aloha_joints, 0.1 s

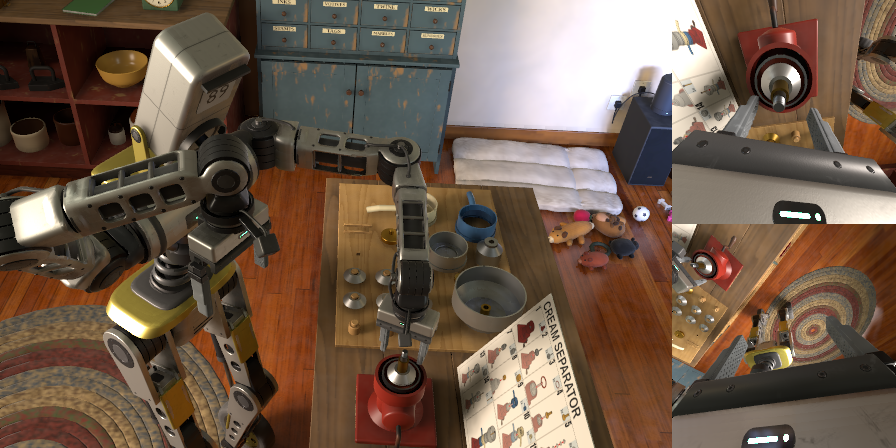R joints 158 35 -122 90 -39 105 -134, 354 -193 1330, 0 0 -100, 0 -100 0, 110. L joints 91 29 -101 85 -88 79 -22, 495 122 958, 0 0 -100, -98 -19 0, 68. Torso joints 466. Base. Camera 840 -676 2036, -41 63 -66, 82 57 4
[1.587, 0.500, -1.771, 1.489, -1.542, 1.375, -0.392, 0.61, 2.756, 0.619, -2.125, 1.574, -0.672, 1.831, -2.340, 1.00, 0.466, 0.000, 0.000, 0.000]

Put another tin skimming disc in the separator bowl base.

[1.592, 0.666, -1.789, 1.669, -1.576, 1.361, -0.348, 0.61, 2.757, 0.619, -2.125, 1.574, -0.672, 1.831, -2.340, 1.00, 0.466, 0.000, 0.000, 0.000]
